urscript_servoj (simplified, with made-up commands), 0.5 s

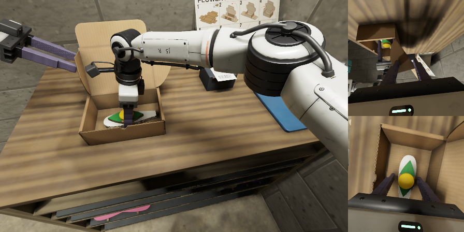R joints 94 -10 -105 53 -69 70 -40, 501 139 837, -3 22 -98, 99 15 0, 80. L joints 90 49 -85 48 144 -86 99, 595 276 1002, 12 -84 -54, 98 17 -5, 51. Torso joints 299. Base. Head -3 50. Camera 145 -4 1264, 64 -3 -76, -5 -100 0
right: servoj([1.6347, -0.1744, -1.8332, 0.9232, -1.2091, 1.2180, -0.6939])
right: rq_move(95)
left: servoj([1.5650, 0.8627, -1.4874, 0.8381, 2.5135, -1.5040, 1.7356])
left: rq_move(154)
set_torso([0.299])
set_base([0.000, 0.000, 0.0000])
set_head([-0.0534, 0.8725])

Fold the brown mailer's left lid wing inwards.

right: servoj([1.6169, -0.1760, -1.8439, 0.9279, -1.2174, 1.1984, -0.6954])
left: servoj([1.4226, 1.0284, -1.3493, 1.2058, 2.5644, -1.3110, 1.7864])
left: rq_move(247)
set_torso([0.300])
set_base([0.000, 0.000, -0.0005])
set_head([-0.0512, 0.8724])
